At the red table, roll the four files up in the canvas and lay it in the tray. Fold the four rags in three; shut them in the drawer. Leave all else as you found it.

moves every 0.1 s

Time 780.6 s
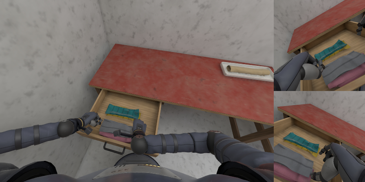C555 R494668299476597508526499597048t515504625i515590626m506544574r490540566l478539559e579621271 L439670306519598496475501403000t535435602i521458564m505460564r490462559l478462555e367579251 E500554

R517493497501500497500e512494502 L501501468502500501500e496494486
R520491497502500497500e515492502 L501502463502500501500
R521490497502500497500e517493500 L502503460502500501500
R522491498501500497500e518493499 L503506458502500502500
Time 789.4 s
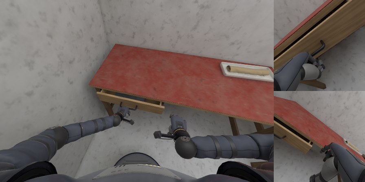C555 R545653300499598518525483595055t515499625i515594626m506544574r490540566l478539559e619596263 L479711341508599510475512404000t535435602i521458564m506460564r490462559l478462555e416619275 E500554

L503499511
L503499511
L503499511m500498502
L503499511
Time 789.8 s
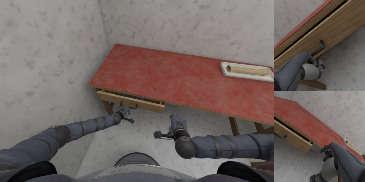C555 R545653300499598518525483595055t515499625i515594626m506544574r490540566l478539559e619596263 L480711343507599510475512404000t535435602i521458564m505460564r490462559l478462555e418618276 E500554

L503499511
L503499511
L503499510
L503499510
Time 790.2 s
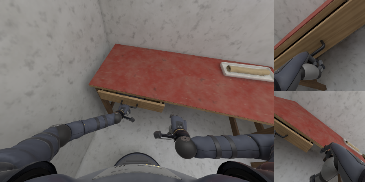C555 R545653300499598518525483595055t515499625i515594626m506544574r490540566l478539559e619596263 L480711345508599510475512404000t535435602i521458564m505459564r490462559l478462555e419618277 E500554

L503499511
L503499511m500499502
L503498511
L503498510
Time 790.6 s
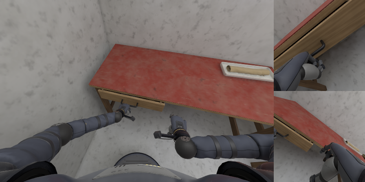C555 R545653300499598518525483595055t515499625i515594626m506544574r490540566l478539559e619596263 L481711347507599510475512404000t535435602i521458564m506459564r490462559l478462555e420618278 E500554

L503499511
L503499511
L503498511m499499503
L503498511
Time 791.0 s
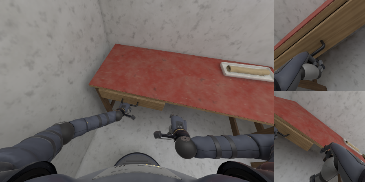C555 R545653300499598518525483595055t515499625i515594626m506544574r490540566l478539559e619596263 L481711349507599510475512404000t535435602i521458564m505460564r490462559l478462555e422618280 E500554

L504498511
L504498510m500499503
L504498510
L504498510
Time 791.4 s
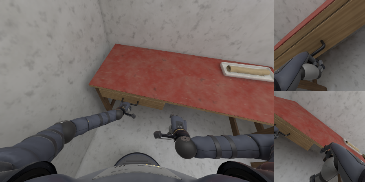C555 R545653300499598518525483595055t515499625i515594626m506544574r490540566l478539559e619596263 L482711351508599510475512404000t535435602i521458564m505460564r490462559l478462555e424617281 E500554

L504498511m501498502
L504498511
L504498511e506493512
L504498512e507492513
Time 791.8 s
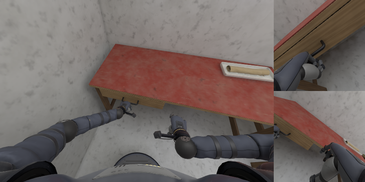C555 R545653300499598518525483595055t515499625i515594626m506544574r490540566l478539559e619596263 L482711353508599511475512404000t535435602i521458564m506460563r490462559l478462555e425617282 E500554

L504498513
L500502501500500500500
L500502501
Lm499498504
